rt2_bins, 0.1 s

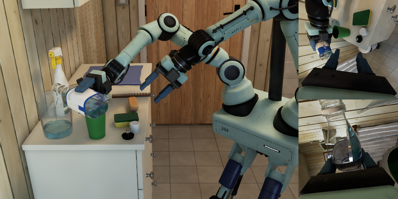R 599 -269 175, 89 44 -11, -8 -9 -99, 67. L 408 -164 173, 55 -46 -70, -50 49 -71, 53. Camera 1064 549 579, -62 -68 -41, -73 68 -3

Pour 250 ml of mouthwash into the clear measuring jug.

0 128 128 128 127 128 128 85 128 128 128 128 128 128 111
